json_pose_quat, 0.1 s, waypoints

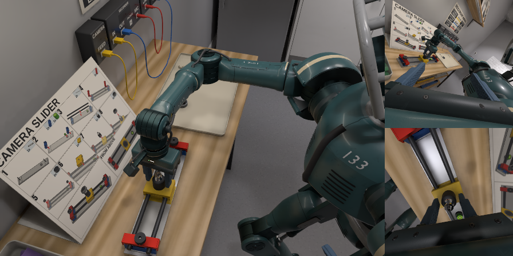R 493 -123 77, 0 -1 -100, 87 -50 1, 47. L 308 243 307, 19 -97 -13, -88 -22 42, 110. Base. Camera 482 395 792, -11 -69 -71, -99 15 0
{"right": {"position": [0.493, -0.123, 0.077], "rotation": [0.005, 0.867, 0.499, -0.001], "gripper": 0.047}, "left": {"position": [0.308, 0.243, 0.307], "rotation": [0.522, 0.668, -0.342, 0.406], "gripper": 0.110}, "base": [0.000, 0.000, 0.000]}

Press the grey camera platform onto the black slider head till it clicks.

{"right": {"position": [0.490, -0.134, 0.126], "rotation": [0.006, 0.871, 0.492, -0.001]}}
